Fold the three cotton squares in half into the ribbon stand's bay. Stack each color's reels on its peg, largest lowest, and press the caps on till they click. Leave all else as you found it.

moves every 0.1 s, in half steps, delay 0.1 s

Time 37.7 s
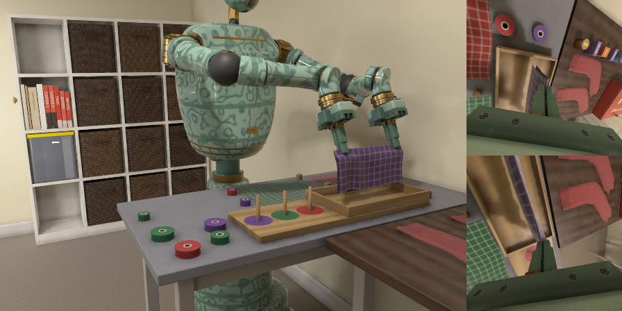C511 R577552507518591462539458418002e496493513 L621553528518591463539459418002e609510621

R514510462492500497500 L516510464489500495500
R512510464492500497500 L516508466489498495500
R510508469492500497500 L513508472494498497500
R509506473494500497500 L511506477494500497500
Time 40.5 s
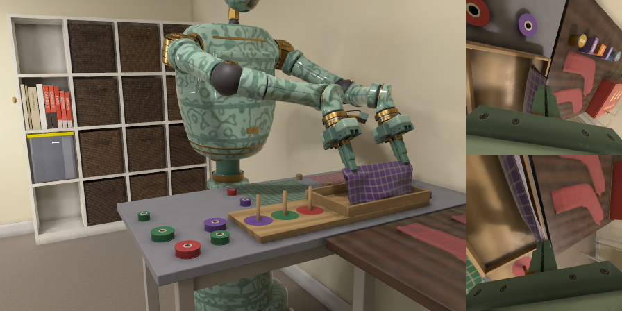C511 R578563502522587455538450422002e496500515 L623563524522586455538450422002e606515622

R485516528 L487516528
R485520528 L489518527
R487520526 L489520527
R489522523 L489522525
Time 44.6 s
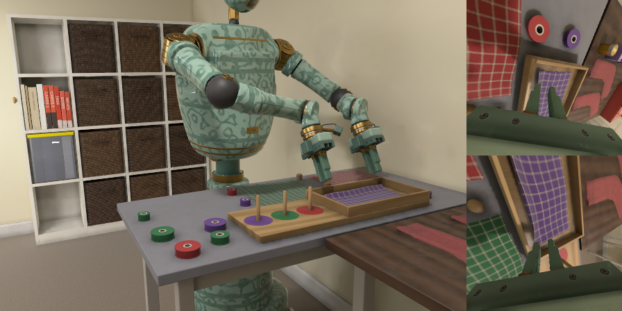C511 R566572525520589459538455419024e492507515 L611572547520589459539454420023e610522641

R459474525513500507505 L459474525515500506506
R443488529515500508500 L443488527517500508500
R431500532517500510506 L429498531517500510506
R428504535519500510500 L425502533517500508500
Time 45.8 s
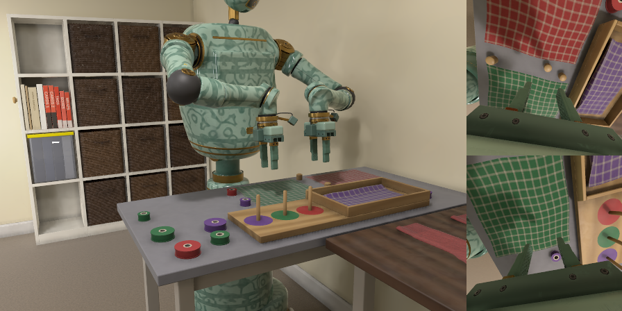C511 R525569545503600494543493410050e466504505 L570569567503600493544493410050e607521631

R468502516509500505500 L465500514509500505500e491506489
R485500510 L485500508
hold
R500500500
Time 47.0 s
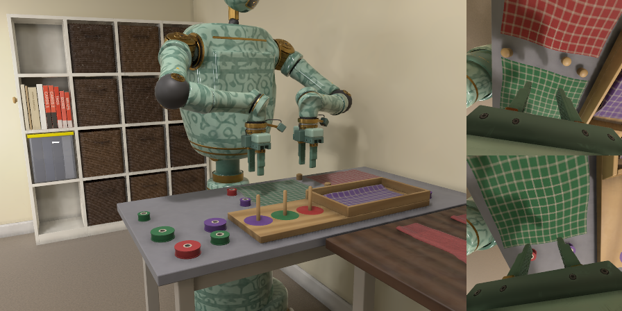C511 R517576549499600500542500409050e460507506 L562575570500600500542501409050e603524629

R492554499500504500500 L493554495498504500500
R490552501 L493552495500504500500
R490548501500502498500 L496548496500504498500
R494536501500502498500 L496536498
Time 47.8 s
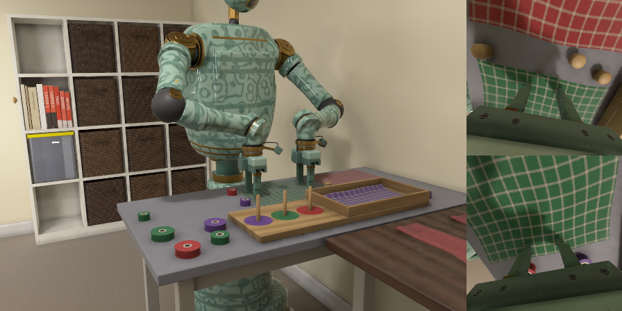C511 R514592549500600501539501408050e456517510 L560592568500600499538499408050e596532631

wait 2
R500500500
R498502500 L500502500
R498504502 L500504500
R500504502 L498504500
R500504500 L500504500
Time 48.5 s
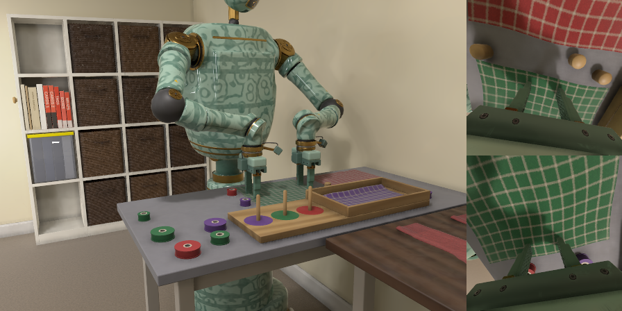C511 R514592549500600501539501408050e456517510 L560592568500600499538499408050e596533631

R500504500 L500506502
R500506500 L500506502
hold
R500504500
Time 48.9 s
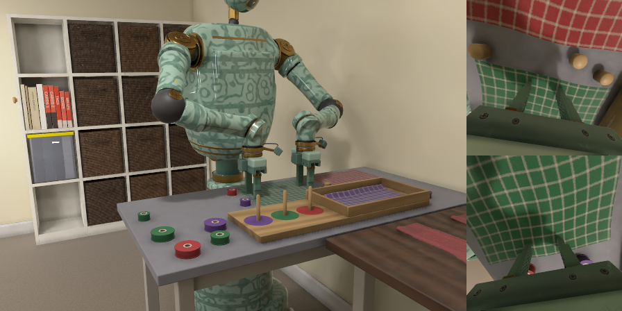C511 R514593549500600501539501408050e456517510 L560593568500600499538499408050e596533631

hold
R500504500498500500495 L500506500500500500495
hold
L500504502
R500504498
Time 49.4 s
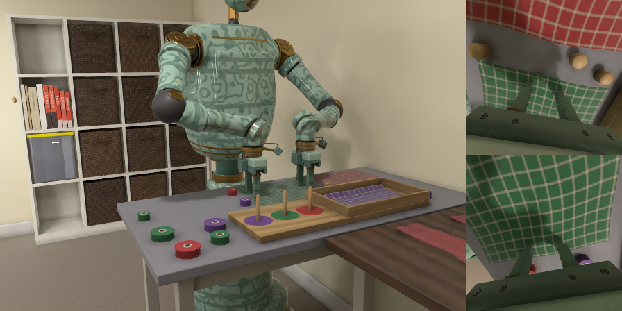C511 R514593549499600500539500408045e456517511 L560593568500600500538500408046e596533631

R500504498500500498494 L500504500500500500494
hold
R500502498500502500494 L500504500500500500495
R500504498
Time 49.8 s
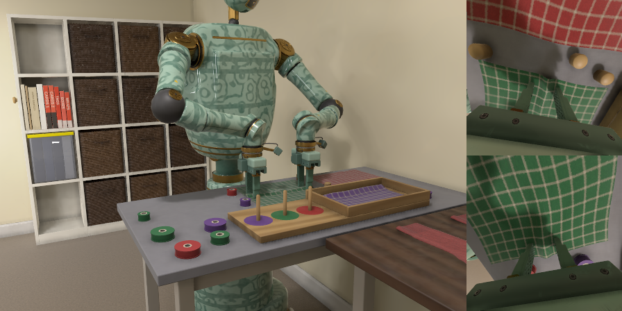C511 R514593549500600501539501408040e456517510 L560593568500600500538500408040e596533631

R500504500498500500495 L500504502500500500494
hold
R500504500500500500495 L500506500500500500495
hold
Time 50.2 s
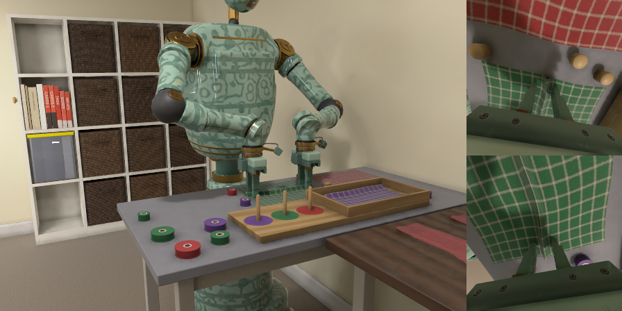C511 R514593549500600500538501408025e456517511 L560593568500600500538500408026e596533631

R500504498500500500495 L502504500500498500494
hold
R500504498500500500494 L500504502500500500495
hold
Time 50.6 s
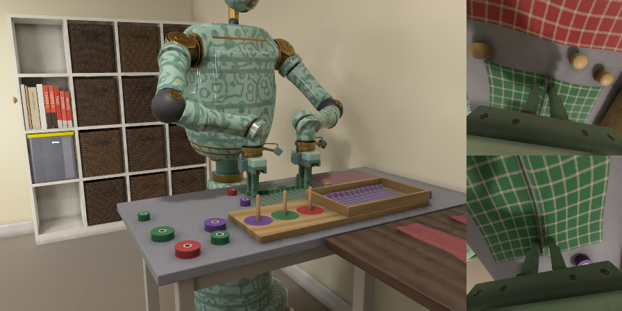C511 R514593549499600501538501408020e456517510 L560593568500600500539500408020e596533631

R500504500498500500495 L500504500500500500494
hold
R500504500500500500496 L502506500500500500497
hold
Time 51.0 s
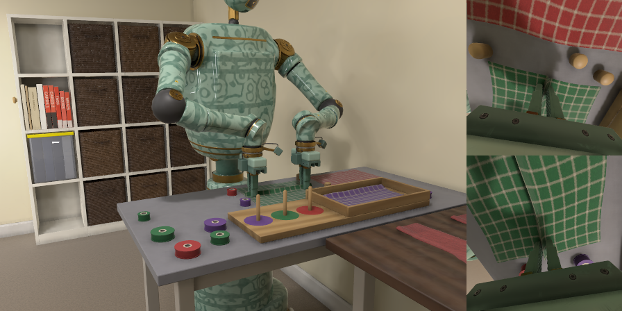C511 R514593549499600500538500408005e456517511 L560593568500600500539500408005e596533631

R500504498500500500495 L500504502
hold
hold
hold
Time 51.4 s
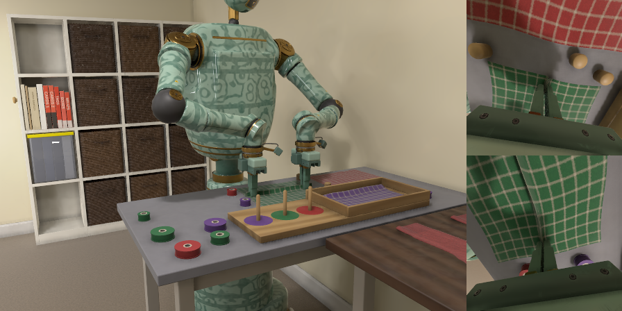C511 R514593549499600501538501408002e456517511 L560593568500600500539499408005e596533631

hold
L500506502
hold
R500506498
hold
R500504498
L500504502
hold
hold
L500506502
hold
hold
hold
L500504502
hold
hold
L500506502
hold
hold
hold
hold
L500504502
R500506498
hold
R500504498 L500506502
hold
hold
hold
hold
L500504502
hold
hold
L500506502
hold
hold
hold
hold
L500504502
R500506498
hold
R500504498 L500506502
hold
hold
hold
hold
hold
L500504502
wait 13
L500500500
hold
L500500500500500500495
hold
L500500500500500500508
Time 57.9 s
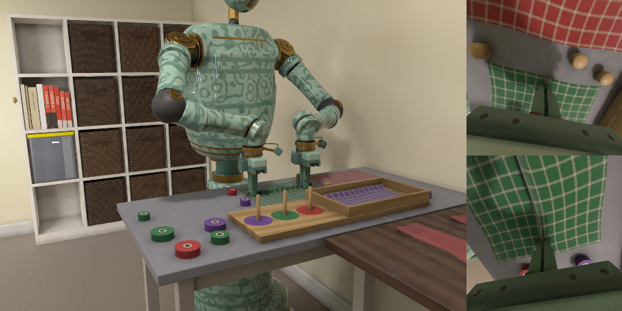C511 R514593549499600501538501408002e456517511 L560593568500600500539500408002e596533631

hold
hold
L500500500500500500497
hold
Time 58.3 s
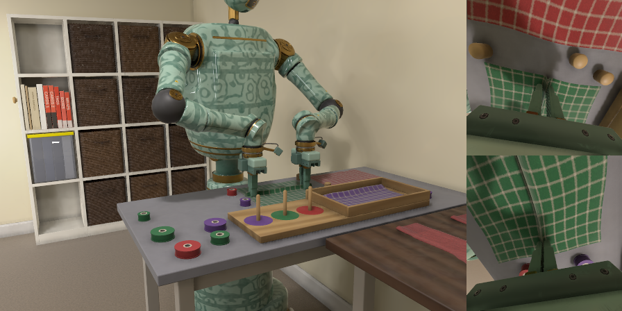C511 R514593549499600501538501408002e456517511 L560593568500600500539500408010e596533631

L500500500500500500506
hold
hold
hold
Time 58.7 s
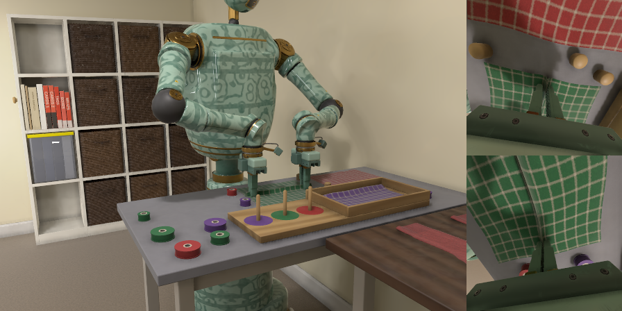C511 R514593549499600501538501408002e456517511 L560593568500600500539500408009e596533631

hold
hold
hold
L500500500500500500495
L500500500500500500495
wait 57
L500502500
hold
hold
R500500498 L502498500
R500494498 L502494500
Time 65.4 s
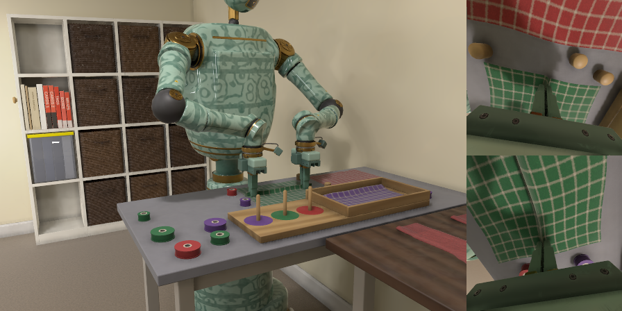C511 R514593549499600501538501408002e456517511 L560593568500600500539499408002e596533631

R500482500 L500484500
R500470502 L500472500
R498462502 L500462500
R498458500500500500500 L500458500
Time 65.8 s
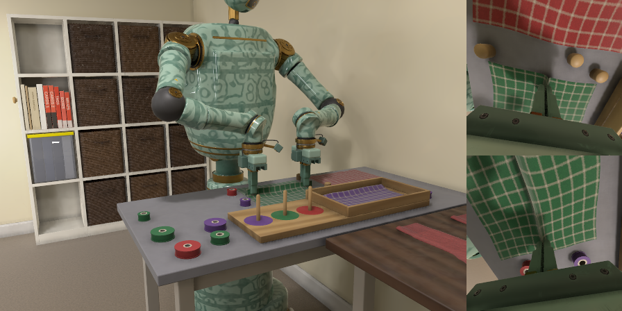C511 R514589549500600500538500408002e456515509 L560590568500600500539499408002e597531630

R500456500 L500456500
R500456500 L498456500500500502500
R500458502500500500500 L500456500
R500456500 L500456500
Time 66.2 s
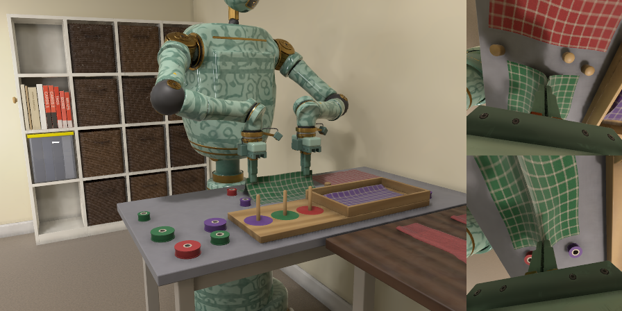C511 R514580549500600500539500408002e456510507 L560580568500600499539500408002e600527629

R500456500 L498456500
R500456500500500500500 L500456500
R500456502 L500456500
R500456502 L500456500
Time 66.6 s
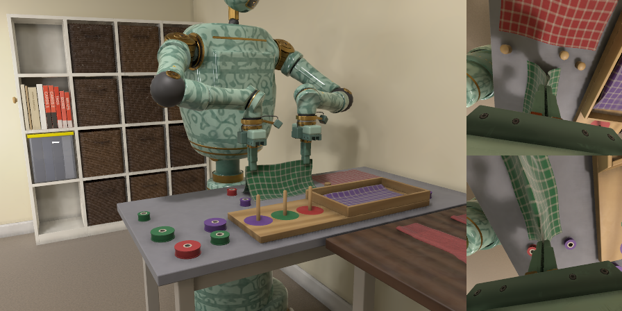C511 R514570549500600500538500408002e457505504 L560570568500600500539500408002e604521626

R500458500 L500456500
R502458500 L500456500e511474487
R502456502 L498456500e509476487
R500458502 L498458500500502500500
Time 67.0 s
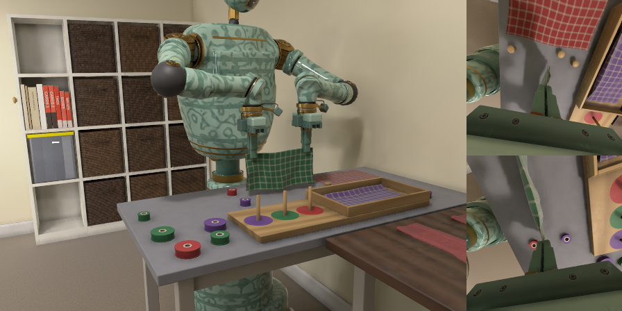C511 R514560549500600500539500408002e459498502 L560560568500600500539500408002e607515623

R500462500 L500462500
R500468500500500500500 L500468500
R500476502 L500476500
R500484502 L498484500
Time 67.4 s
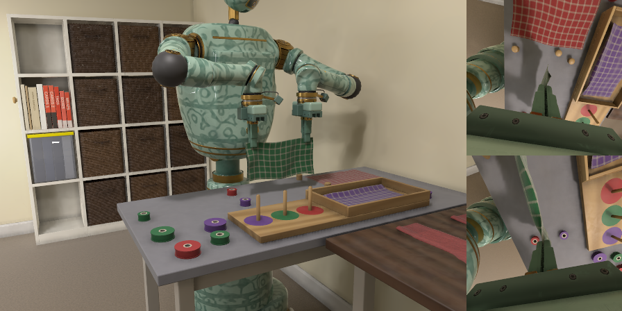C511 R514551549500600500539500408002e460491501 L560551568500600500538500408002e609508620

hold
hold
R498500500
hold
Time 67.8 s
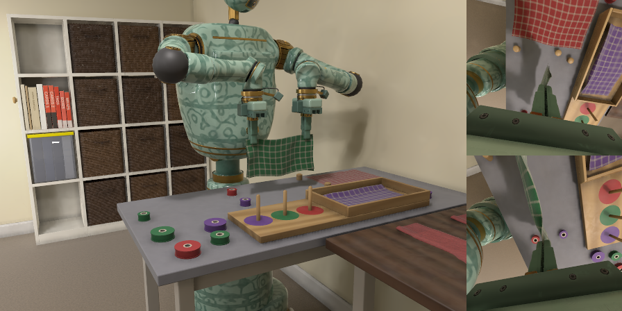C511 R514550549500600500539500408002e460491501 L560550568500600500538500408002e610507619

hold
hold
hold
hold
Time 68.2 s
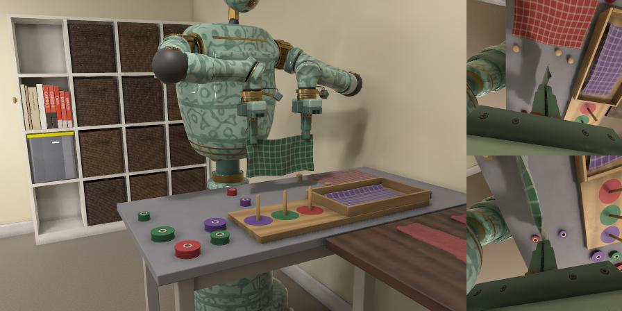C511 R514550549500600500539500408002e460491501 L560550568500600500538500408002e610507619

hold
R506498497498500498500 L506498499
R515498494 L516498496498498500500
R525500491498498498500 L525500493496498498500
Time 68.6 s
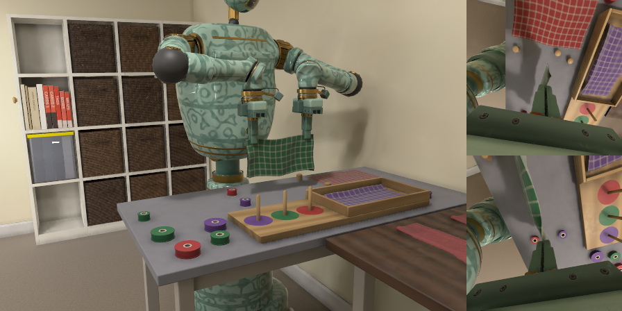C511 R515550549501600499539499408002e461490501 L561550568500600500539500408002e610507620

R535500488496498498500 L533500490
R546498482494498497500 L545498485496498496500
R556498479494498497500 L554500482494498497500
R560498477494498497500 L558500483492498497500e507512527
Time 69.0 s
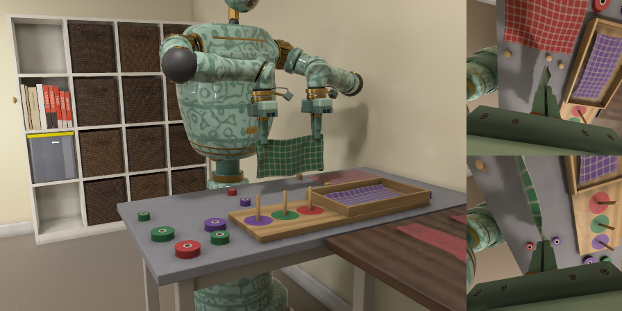C511 R524550545502600496540495408002e466490501 L569550565501600496540496408002e611507623

R562498477491498495500 L562500481491496495500e505512526
R564500476491498495500 L562500481493496495500e505508522
R564500476491498495500 L560498481494498497500e504508520
R561498475491498495500 L560498481492498497500
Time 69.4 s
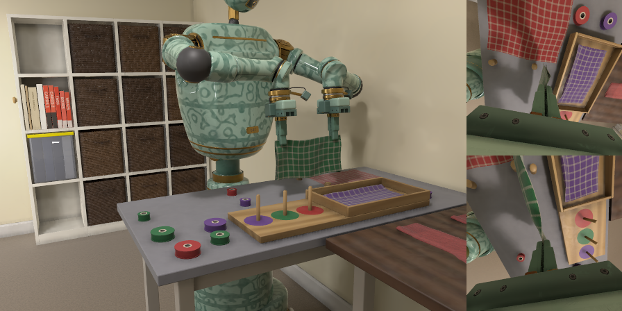C511 R538550540504599490541489410002e475490503 L583550560504600491542490410002e613509628

R561498475491498495500 L560500479491496495500
R559498473491498495500e534510514 L557500475491496495500
R555500469491498495500e530512515 L553500472491498495500
R550500464489498495500e526508513 L549500468489500495500
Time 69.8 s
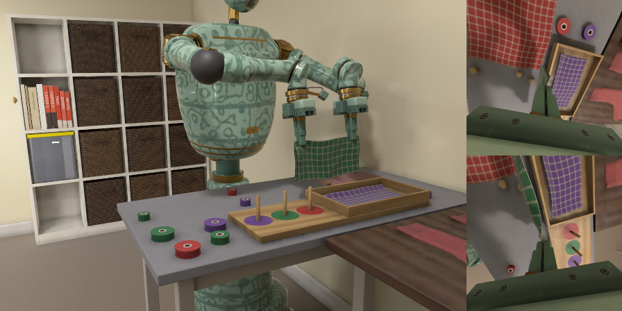C511 R553550533508598484542482411002e485492507 L597550554507598484543483411002e613511631

R546500460489498495500 L546500464489500493500
R543500459489500493500 L544500461489498493500
R541500457487500493500 L541500457487498493500
R539500455487500493500 L539500455487500493500
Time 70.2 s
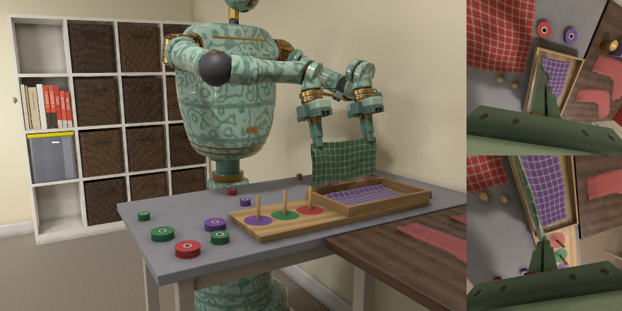C511 R562550525511597477542474413002e489493509 L606550546511597477543475413002e612512629

R539500455487500493500 L539500457487500493500
R537502457487500493500 L535502458487500493500
R533502458489500493500 L531502458487500493500
R528502461489500493500 L528502461489500495500
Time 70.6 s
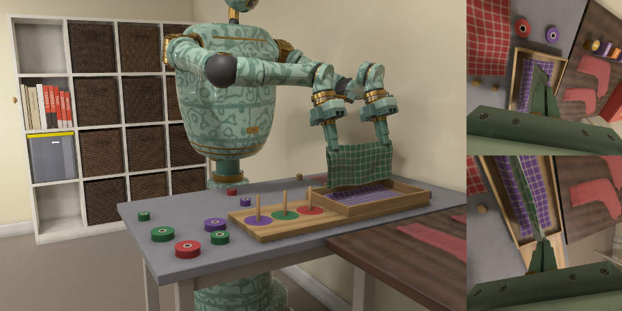C511 R572551514516593468540464416002e494494512 L616551535515593468541464416002e609513625

R524504461489500495500 L524504463489500495500
R520506463489500495500 L520506463489500495500
R518508466489500495500 L516508464489500495500
R514508466491500495500 L514506466489500495500
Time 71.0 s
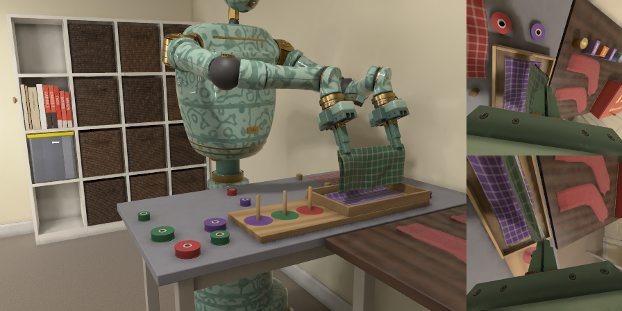C511 R577552507519590461539457418002e495495513 L621552528518591462540458418002e607513621

R512508468491500495500 L512506468491500495500
R511506475492498497500 L509506475493500495500
R508504481494498497500 L508504481494500497500
R507502487496500496500 L506502485
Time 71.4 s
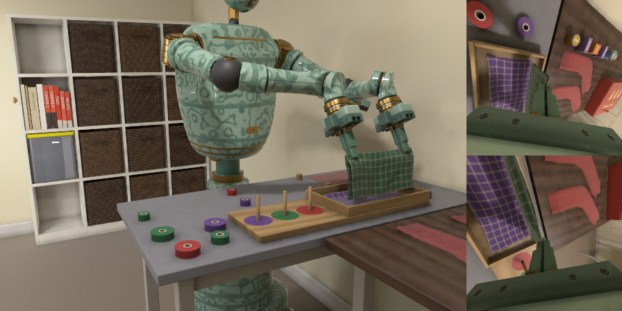C511 R580554500521587456538451422002e497497514 L623554521521588457538452421002e605513618

R503500492 L503502490496498498500
R502500496
hold
hold
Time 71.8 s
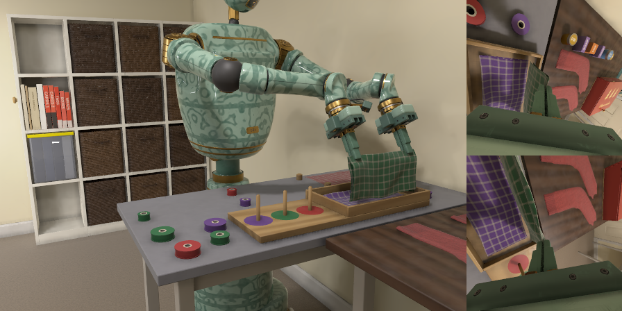C511 R581554499522587455538450422002e497497515 L624554519522587455538450422002e604513617

hold
hold
hold
hold
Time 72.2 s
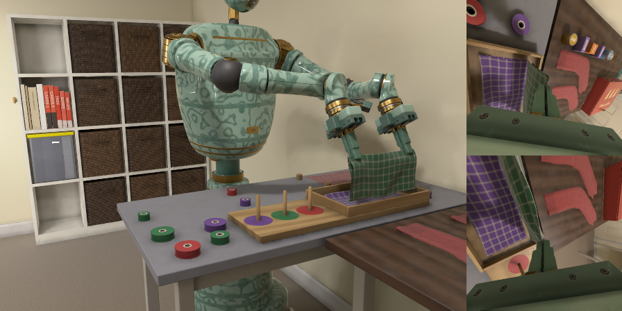C511 R581554499522587455538450422002e497497515 L624554520522587455538450422002e604513617

hold
hold
hold
hold
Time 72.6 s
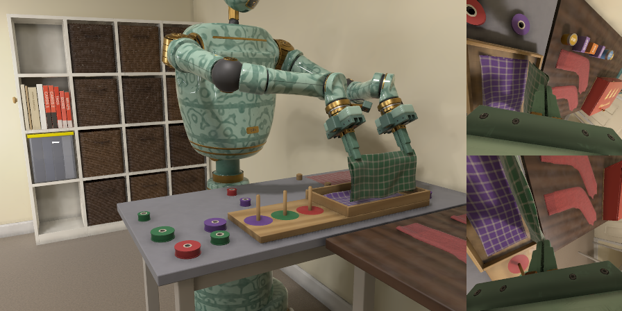C511 R581554499522587455538450422002e497497515 L624554520522587455538450422002e604513617

hold
hold
hold
hold
R498504500 L498502502
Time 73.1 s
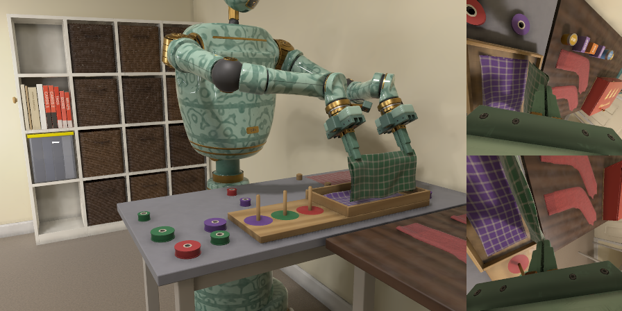C511 R581554499522587455538450422002e497497515 L624554520522587455538450422002e604513617

R498510502 L498508502
R498518502 L498516502500502500500
R498522502 L498522502
R497524506498500500500 L497524506
